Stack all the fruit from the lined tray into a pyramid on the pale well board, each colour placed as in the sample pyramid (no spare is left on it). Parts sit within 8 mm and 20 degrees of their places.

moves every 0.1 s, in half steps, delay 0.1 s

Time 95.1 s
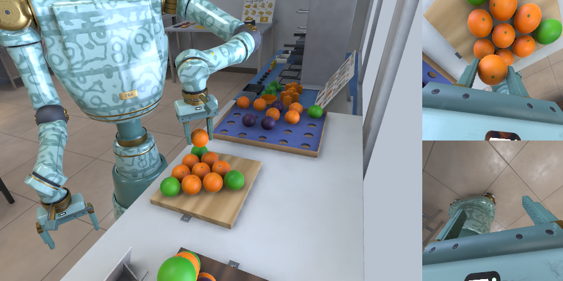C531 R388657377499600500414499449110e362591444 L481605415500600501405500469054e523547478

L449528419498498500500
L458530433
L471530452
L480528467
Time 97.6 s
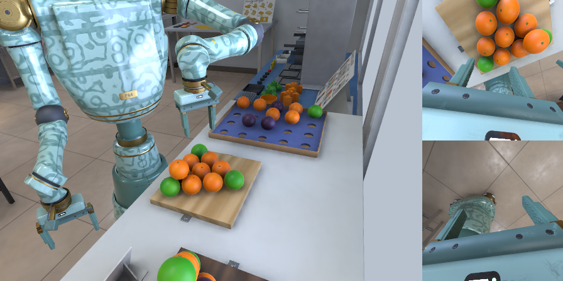C531 R388657377499600500414499449110e362591444 L485596420500600499411500455069e525543478

L561508596502490500500
L563512596502488500500e532492610
L563516594502488500500
L561518594502490500500
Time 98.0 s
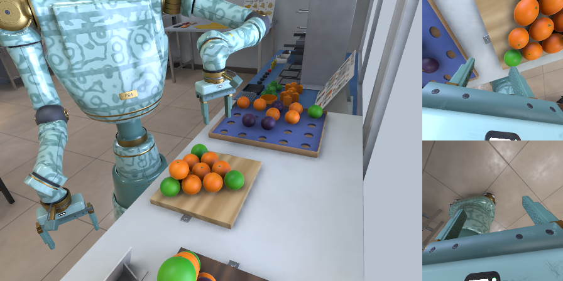C531 R388657377499600500414499449110e362591444 L498598440500600500414500448069e534541500

L559520592502490500500
L559524592500490500500
L557526591500490500500
L557530589500490500500
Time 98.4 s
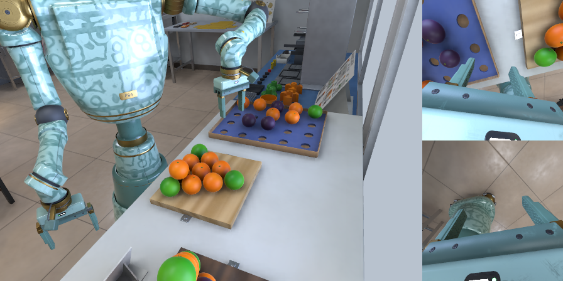C531 R388657377499600500414499449110e362591444 L511603459500600500418500442069e536535523

L557532587500490500500
L553534581502490500500
L546532571502490500500
L535528554500492500500
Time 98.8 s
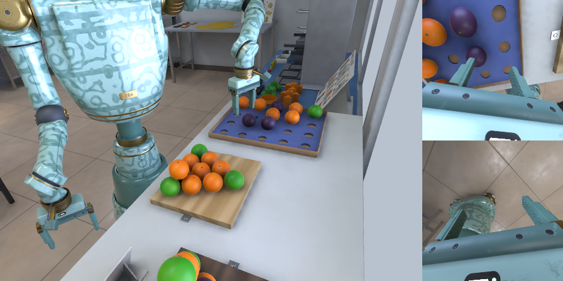C531 R388657377499600500414499449110e362591444 L522610477500600500423500437069e534525540

L524522537500494500500
L513514521500496500500
L506506508
hold
